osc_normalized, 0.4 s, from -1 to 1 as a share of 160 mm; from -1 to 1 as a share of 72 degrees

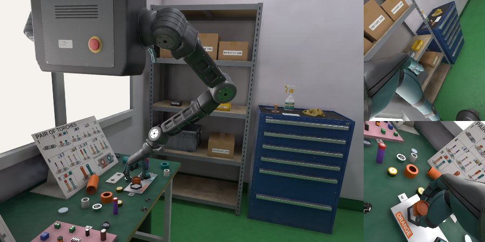R 181 -66 54, 2 0 -100, -48 88 -1, 35, tips 15 21 124, 24 71 125, 6 71 125, -10 43 56. L 681 99 587, 0 1 -100, -82 58 0, 96, tips 15 12 123, 21 -106 124, 4 -106 125, -13 -107 122. Base. Camera -742 -505 563, 94 24 -22, 26 -97 4

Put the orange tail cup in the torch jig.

[0.031, 0.014, -0.044, -0.002, 0.004, 0.009, 0.57, 0.000, 0.000, 0.000, 0.000, 0.000, 0.000, 0.000, 0.000, 0.000, 0.000, 0.000, 0.000, 0.000, 0.000, 0.000, 0.000, 0.000, 0.000, -1.00, 0.000, 0.000, 0.000, 0.000, 0.000, 0.000, 0.000, 0.000, 0.000, 0.000, 0.000, 0.000, 0.000, 0.000, 0.000]
